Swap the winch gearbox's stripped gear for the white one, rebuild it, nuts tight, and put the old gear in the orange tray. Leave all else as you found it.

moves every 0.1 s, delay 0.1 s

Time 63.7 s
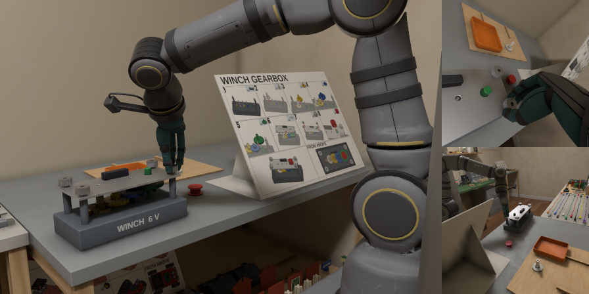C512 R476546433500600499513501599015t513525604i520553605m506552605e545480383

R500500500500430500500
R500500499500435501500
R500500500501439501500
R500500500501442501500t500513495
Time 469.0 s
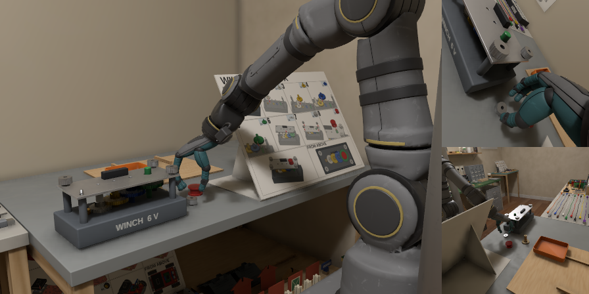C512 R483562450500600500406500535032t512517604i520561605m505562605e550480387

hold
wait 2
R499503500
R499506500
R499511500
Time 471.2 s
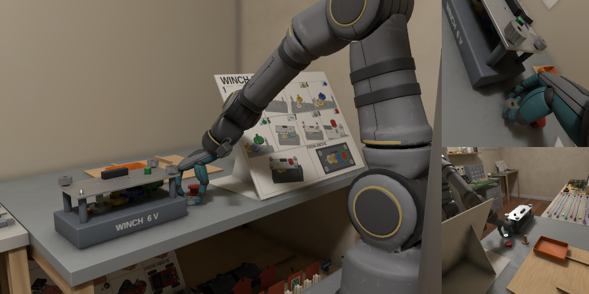C512 R483568450500600500406500535016t513525604i520553605m506554605e548481390

hold
hold
R501495501t501509497m500496498
R500488501t502510497i499494498
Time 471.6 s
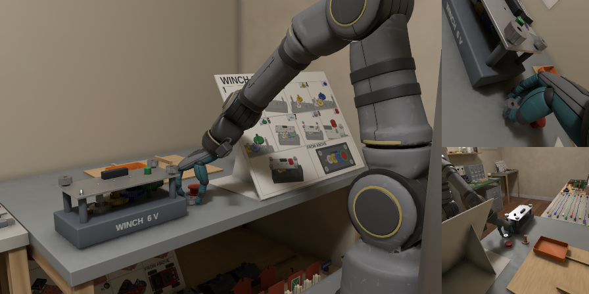C512 R483568450500600500406500535016t512525604i520553606m506554605e548480390

R500474500500499500500
R497461498500497500500
R491449491500488500500
R484443483500478500500
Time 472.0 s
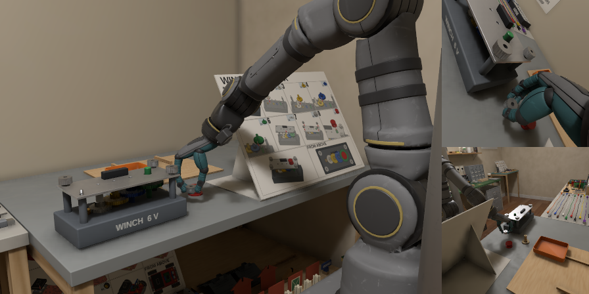C512 R482557449500600500405500531016t513525604i520553605m506554604e551480386

R477444474500467500500
R471447466500461500500t501511497i499493498m499496499
R465454460500458500500t501513496
R461460456500457500500
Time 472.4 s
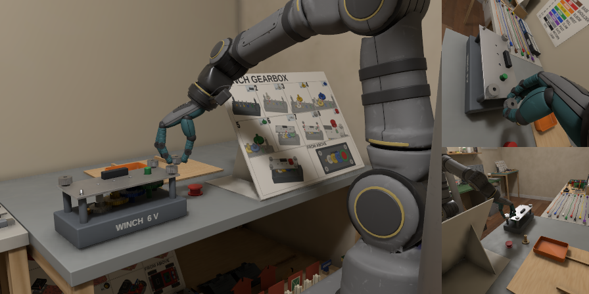C512 R474540440500600500400500493016t513525604i520553605m505554605e550480386

R458468453499456500500m500495498
R456474450499456500500
R454482449499456500500
R453490448499457500500
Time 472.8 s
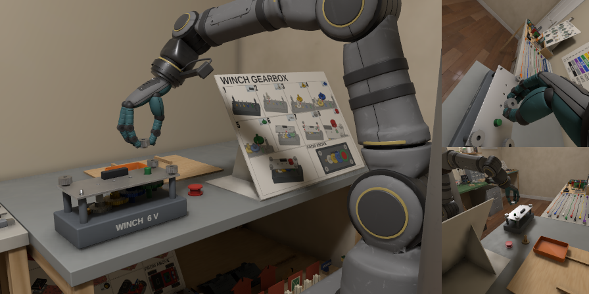C512 R462532426501600500412501453015t512526604i520553605m505554605e545481390

R455502449499458501500
R458513453499460501500
R466525462499467501500
R476532472500475500500
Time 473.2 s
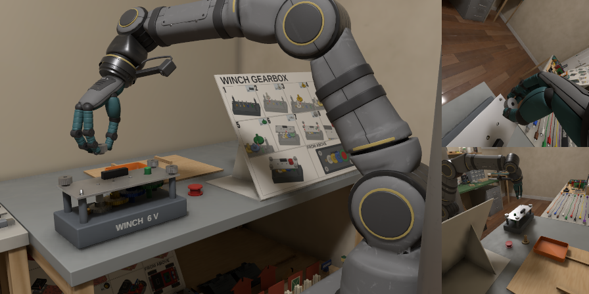C512 R448532410500600500442500418015t512526604i520553605m505554605e532487396

R486531484500485500500
R493525492
R498515497500497501500
hold
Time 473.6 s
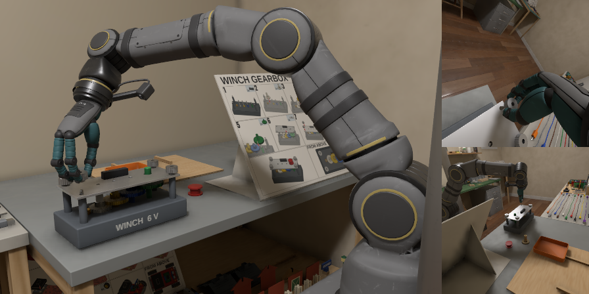C512 R443542404501600500457500409015t512526604i520553605m505554605e523492398

hold
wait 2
R500500502t502512496i499492497
hold
R501501502
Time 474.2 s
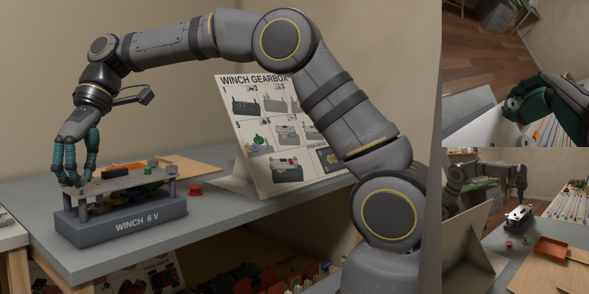C512 R443543404500600500458500409015t512526604i520552605m505554605e523492398

R501501502
R501502502
R501502501
R501503501
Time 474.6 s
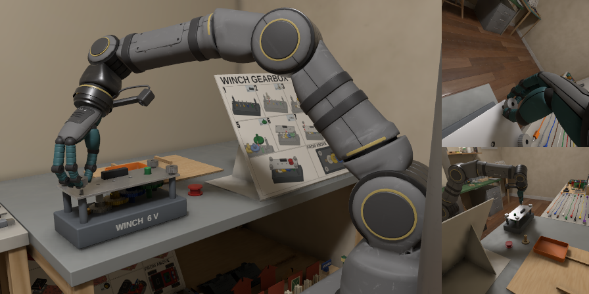C512 R443544404500600500458500409015t512525604i520552605m505554605e523492399

R501503501
R501503501
R501503501
R501503500
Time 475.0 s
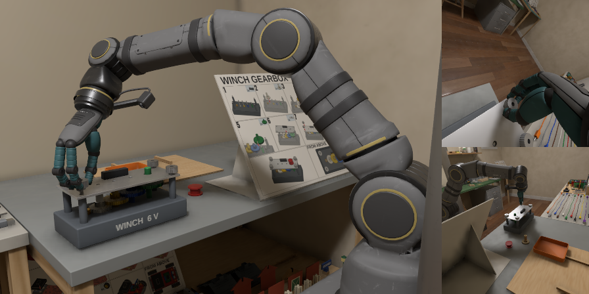C512 R443545404500600500458500409015t512525604i520552605m505554604e523492399

R500499501
R500499501
hold
hold
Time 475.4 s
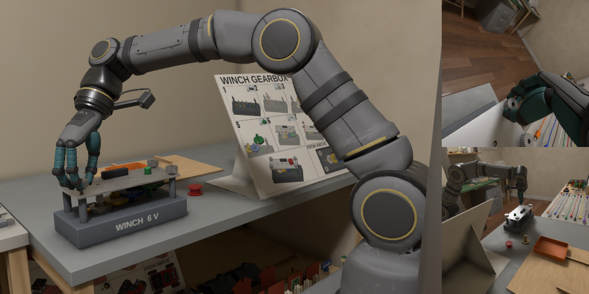C512 R443545404500600500458500409015t512525604i520552605m505554604e523493399

hold
hold
R501497500
R501495500
hold
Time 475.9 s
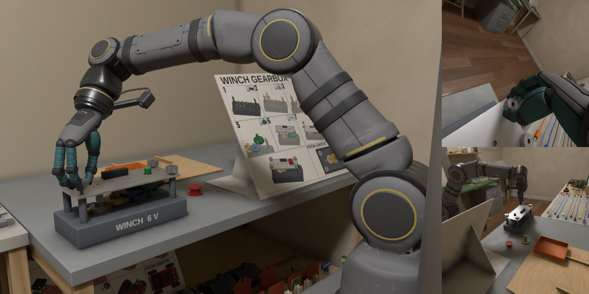C512 R443544404500600500458500409015t512525604i520552605m505554604e524492399

Rt503512497m500496499
hold
R500499501
hold
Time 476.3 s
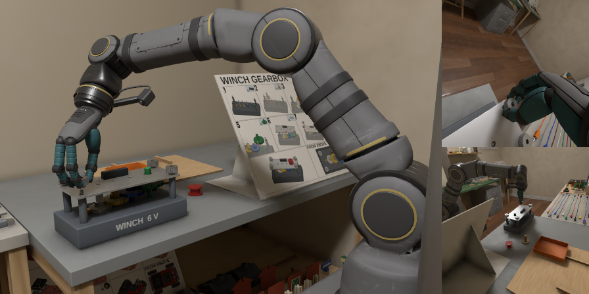C512 R443543404500600500458500409015t513525604i520552605m505554605e524492398

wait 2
R500500500
R500501499
R500502499
R501503500
R501503501
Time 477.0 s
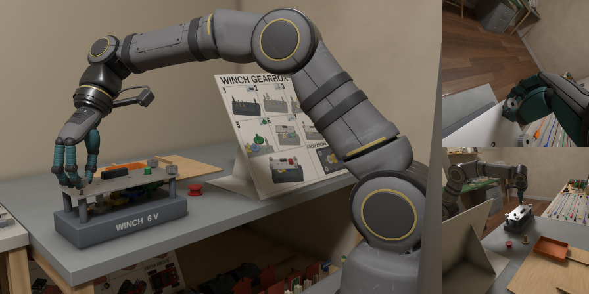C512 R443544404500600500458500409015t513525604i520552605m505554605e523492398

R501503501
R500503501
R500503500
hold
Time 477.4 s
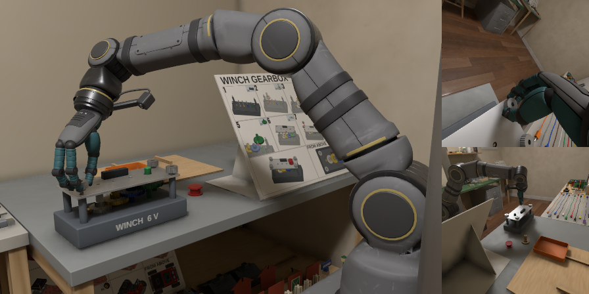C512 R443545404500600500458500409015t513525604i520552605m505554605e523492399

hold
hold
R501500501500512500500t501515495i498491497
R501500501500525500500m500495498
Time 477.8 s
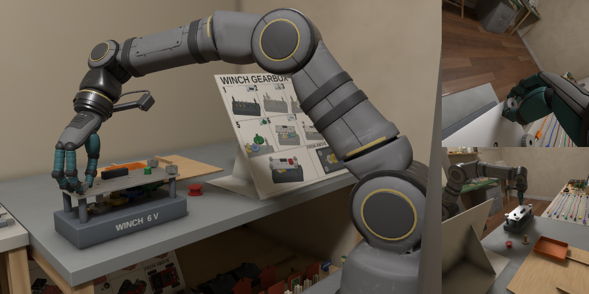C512 R443546404500600500456500410015t514525604i521552605m505554605e524492398

R500499501500545500500
R500499500500559500500
R500500500500570500500
R501500501500573500500
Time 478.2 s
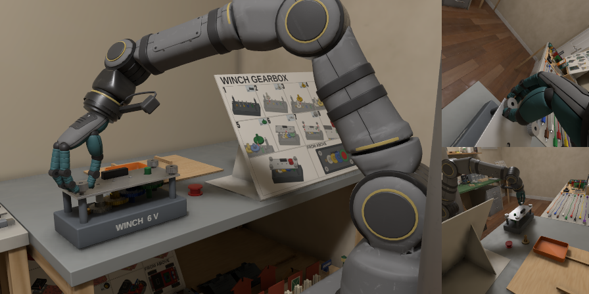C512 R443546404501600501415501448015t513525604i520552605m506554605e534484390

R501500501500569501500
R500499501500563501500
R500499500500559502500
R500500500500558501500
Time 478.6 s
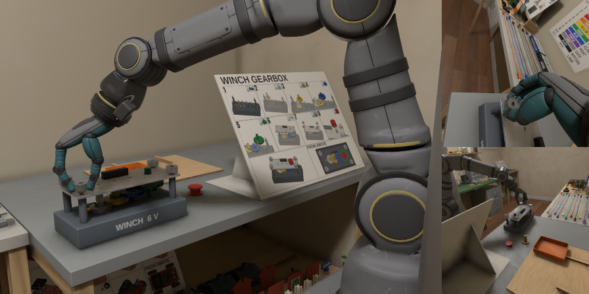C512 R443546403502600499402502518015t512526604i520553605m506554605e543480382

R499500501501558501500
R499499501501562500500
R499499502502568500500
R499499502502573500500
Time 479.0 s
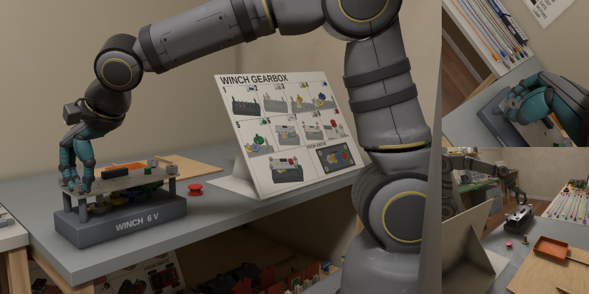C512 R443546403501600498434502575015t512526604i520553605m506555605e539481379

R499499502503576500500
R500499502503568500500
R500499502502556499500t504513496
R501499502501522499500t502506498i499497499m500498499
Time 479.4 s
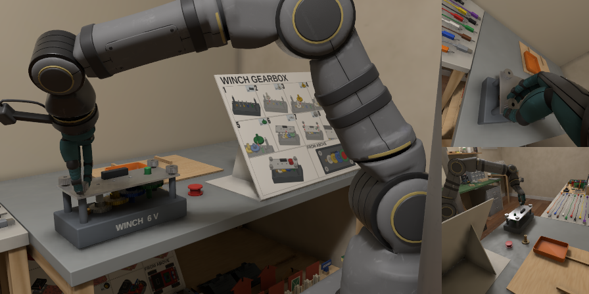C512 R443546403499600499496501600015t512525604i520552605m506554605e527486377

R501499502501483499500t501500500i500501500m500501500
R501499501500450500500t500499500i500502500
R501499501500432500500t500499500i500502500m500502500
R501500500500427500500t499499500i500503500m500503500
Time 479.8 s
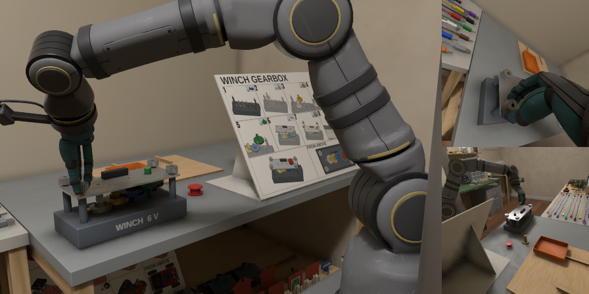C512 R443546404500600499471501596019t512523604i520554605m506555605e530485377

R502500500501427500500t499498500i500503500m500504500
R502500500501431500500m500502500
R501499502501436501500t500498500i500503500
R500498503500440501500
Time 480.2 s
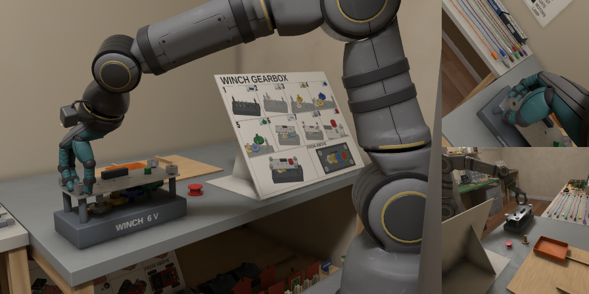C512 R443546403502600499413502549024t512521604i520557605m506558605e542481380

R500498504500442501500t501499500m500501500
R499498503500441502500
R498498501499437502500
R498498500499432502500
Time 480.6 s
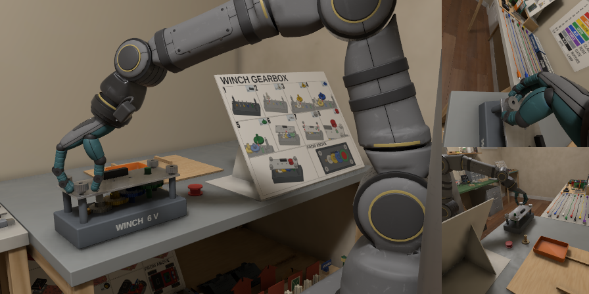C512 R444546404502600501400502496026t512520604i520558605m506559605e542481383

R498498500498427502500t500504500i500497500m500496500
R499498501498424501500i500496500
R500499502498436501500t500504500m500496500e457530532
R501499502498468501500t500499500i500496500m500496500
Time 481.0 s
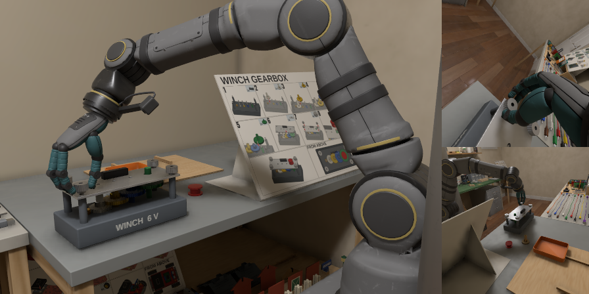C512 R443546404501600501432502427021t513523604i520556605m506556605e532486393

R501500501499505501500i500496500m500496500
R501499500499539500500i500501500m500496500
R501499500500560500500t500502500i499500500m499500500
R501499501500570500500t501509498i499497499m499498499
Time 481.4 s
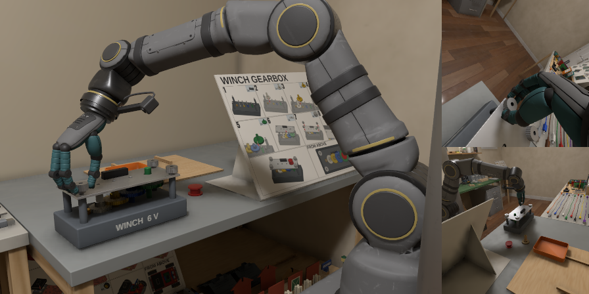C512 R443546404501600500423501437019t513522604i520555605m505553605e532486392

R502499501500572500500t501514496i499493498m500495497
R501499501500568501500t502515496i499492498m500493497
R501499500500563502500t502514496i499492498m500492497
R500498500500558502500
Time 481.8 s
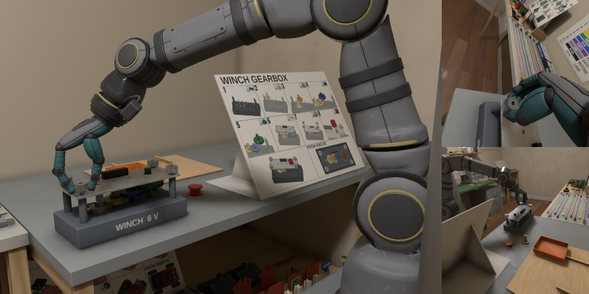C512 R443546404502600500400502508015t512526604i520554605m505553605e542481383

R500498500500556502500i499491497
R499498500501557501500
R499498500501562501500
R499498501502569500500
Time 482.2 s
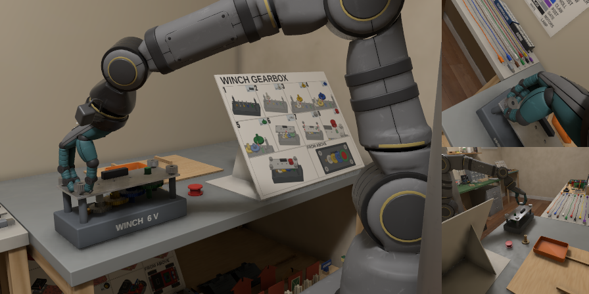C512 R443546404501600498418502558015t512526604i521553605m505553605e542480380

R499498501502574500500
R499498501502575500500
R500498501503566500500
R500498501502551500500t504511497i498494499m500494498
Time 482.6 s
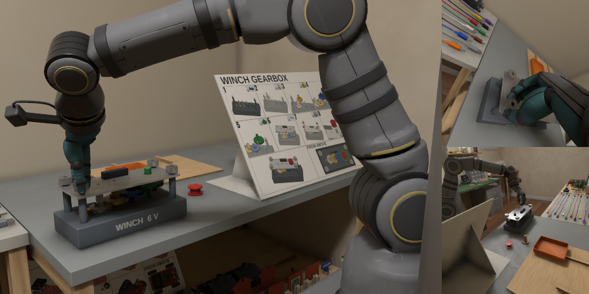C512 R443546404500600498483502599015t511525604i521552605m505552605e530485377

R500498501502514500500t502505499i499498499m500498499
R500498501501475500500t501500500i500501500m500501500
R500498501500445500500t500499500i501502500m500501500
R501499501500431500500t500499500i501502500m500502500
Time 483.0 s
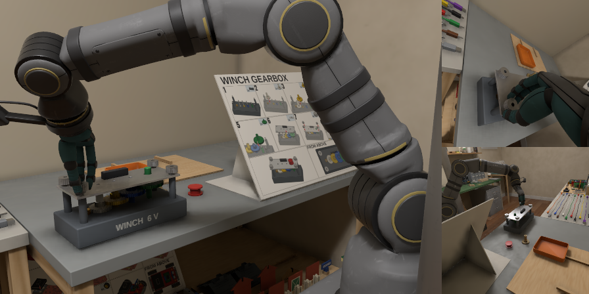C512 R443546404500600499486501599018t512523604i520553605m505554605e527486377

R501500500500427500500t500499500i500503500m500502500
R501500500500428500500t500498500i500503500m500503500
R501499500500432501500
R501498501500437501500i500502500m500503500
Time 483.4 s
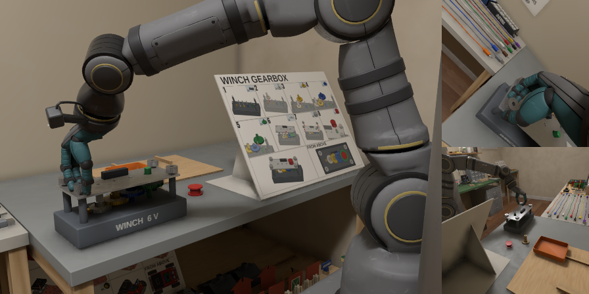C512 R443546403502600499426502567023t511521604i521556605m505556605e539481379

R500498503501441502500
R499498503500442502500
R498498503500441502500
R498498501499437502500t501499500i499501500
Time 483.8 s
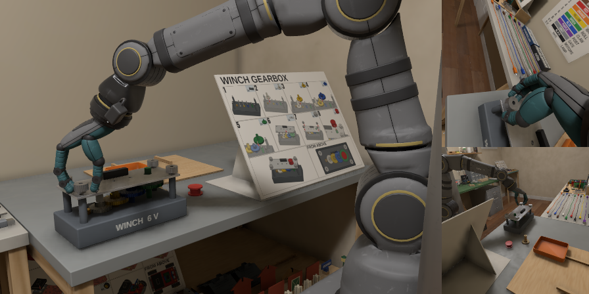C512 R444546404502600500400502508025t511520604i521558605m505559605e543480382

R498498500499431502500
R499498500498426501500t501506500i499496500m500495500
R499499501498424501500t501505500i500496500
R500499502498436501500t500505500m500495500
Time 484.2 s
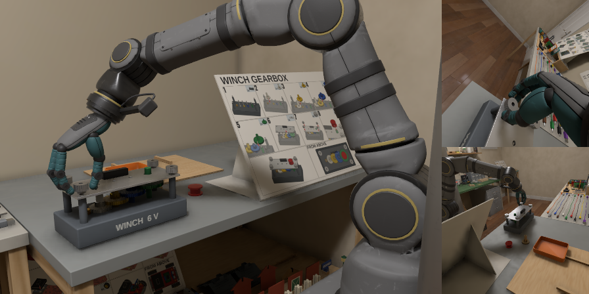C512 R443546404501600502421502439021t512522604i520556605m505556605e535484391

R501499502498458501500t500499500i500496500m500495500
Rt500499500m500495500
Rt500504499i500499500m500499499
R501500501t501510498i499497499m500497498
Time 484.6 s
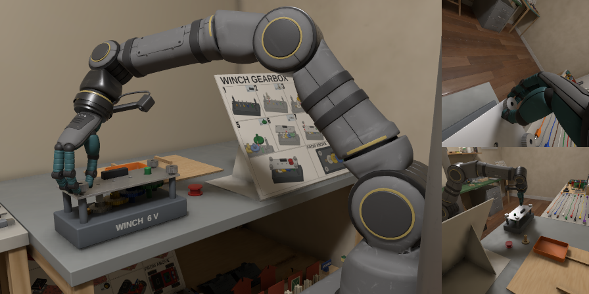C512 R443546404499600500457500410018t513522605i520554605m505552606e524492399

Rt501516496i499494498m500494497
Rt501516495i499493497m499492496
Ri499492497m499491496
Rt501515495
R501499500m500492497
R501499499
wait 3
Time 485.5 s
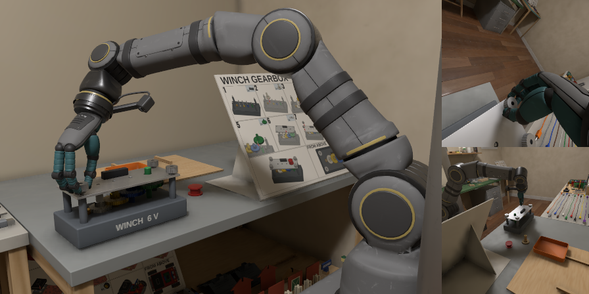C512 R443546404500600500457500410015t513525604i520554605m505552605e524492399

R501499500500511500500
R501499499500524500500
R501499499500544500500
R501499499500559500500
R501499500500570500500
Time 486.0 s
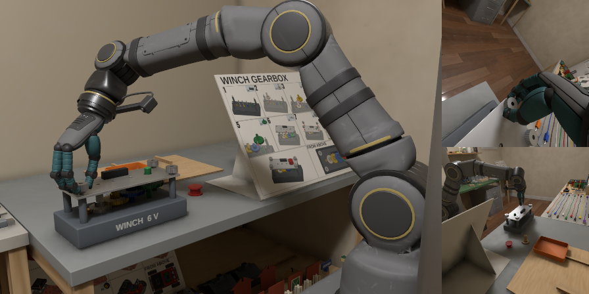C512 R443546404500600501433501425015t511525604i520553604m505552605e531486394

R502499500500574500500
R502499500500570501500t504517495
R502499500500564502500
R501499499500559502500
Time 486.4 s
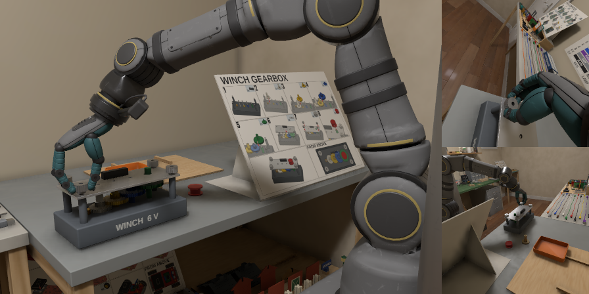C512 R443546404502600500400502494014t511526604i520554605m505552605e542481383

R500499499500557502500
R499499499500557502500
R499499500501561501500
R499498500501567501500
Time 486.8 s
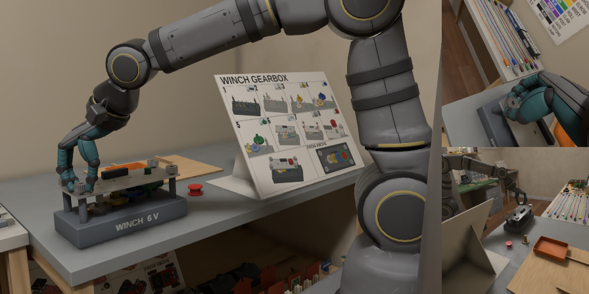C512 R444546404502600499412502547014t512527604i520554605m505553605e543480381

R499498501502572501500
R499498501502576501500e448522487
R499498501503569501500
R500499500502558500500t503515495m500492497
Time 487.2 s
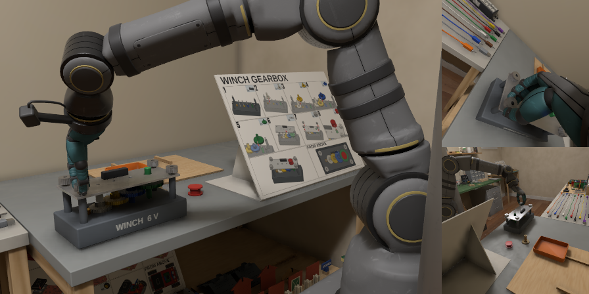C512 R443546404500600498477502597015t512526604i520554605m505552605e527486377

R500499500502526500500t501507498i499496499m500496499
R500499501501486500500t501500500i500501500m500501500
R500499501500452500500t500499500
R500499501500434500500t500499500i500502500m500502500
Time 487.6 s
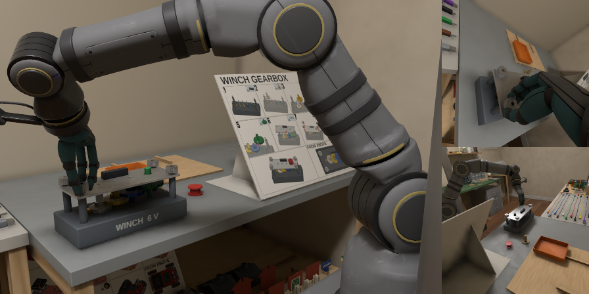C512 R443546404500600500500500600017t512524605i520555605m505553606e526487376

R501499500500428500500t500499500i500503500m500502500
R501499500500428501500t500498500i500504500m500503500
R502499500500431501500t500497499i500502500m500503499
R501499501500436501500t500497500i500499500
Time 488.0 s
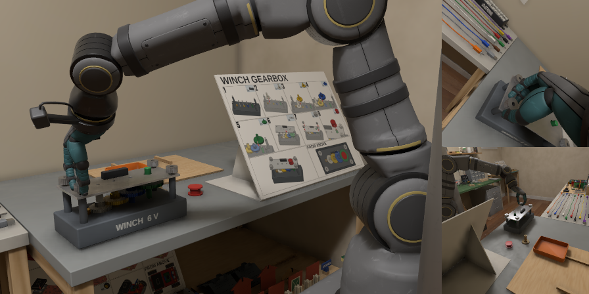C512 R443546403501600499437502578021t512523605i520557605m505556606e538482379

R500498502500440502500i500499500m500501500
R499498503500442502500
R499498503500441502500
R499498502499438502500
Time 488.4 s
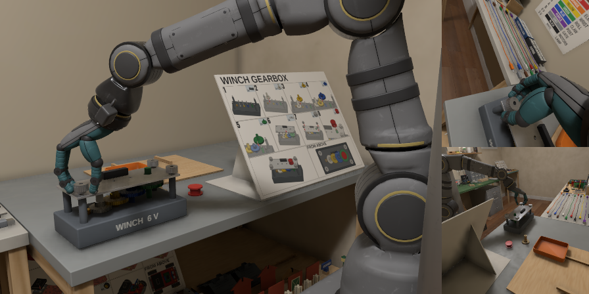C512 R444546403502600500401502513025t512520605i520557605m505558605e542481383

R498498501499433502500i500501500m500501500
R498498501498428502500t500505500i500498501m501496500
R498498501498425501500t500506500i500497501m501495500
R500498501498434501500t500506500i500496500m500495500
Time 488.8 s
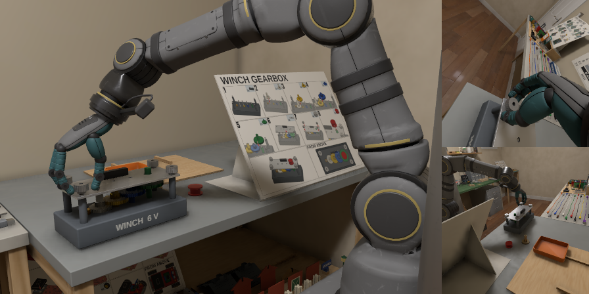C512 R443546403501600502418502443022t512522605i520557605m505557605e532486392

R501499501498465501500t500501500i500494500m500495500
R501499501498502500500i500494500m500495500
R501499500499537500500t500504499i500499500m500499500
R501500501499558500500t501511497i499498498m500497498
